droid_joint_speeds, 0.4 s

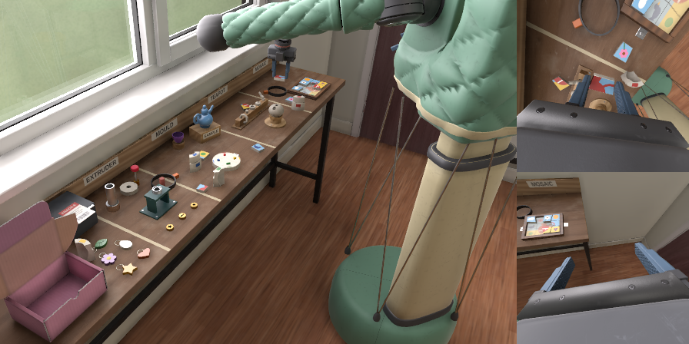R joints -3 31 -2 131 -144 66 -18, 659 -283 234, 74 34 -59, 56 -79 25, 110. L joints 62 57 -84 112 -111 79 18, 672 293 137, 0 0 -100, -62 -79 0, 44. Torso joints 828. Base. Camera -1008 1115 927, 75 -33 -57, -38 -93 4

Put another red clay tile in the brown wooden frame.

[0.00, 0.00, 0.00, 0.00, 0.00, 0.00, 0.00, 0.00, -0.05, -0.26, 0.08, -0.12, -0.05, 0.11, 0.83, 0.65, -0.001, 0.000, 0.000, 0.000]
